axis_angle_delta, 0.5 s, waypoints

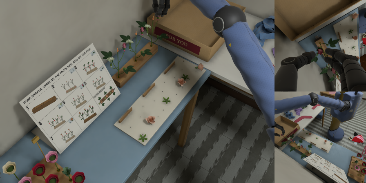R 185 -1219 243, 23 19 -95, -3 98 19, 28, tips 0 -26 177, 15 24 178, -15 25 178. Base. Camera 730 -60 1183, -22 -58 -78, -94 35 0

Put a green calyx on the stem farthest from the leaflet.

position: 0.0 0.0 1.8; gripper: 2.8; thumb: 0.0 0.0 0.0; index: 0.0 0.0 0.0; middle: 0.0 -0.1 0.0
base: 0.0 0.0 0.0
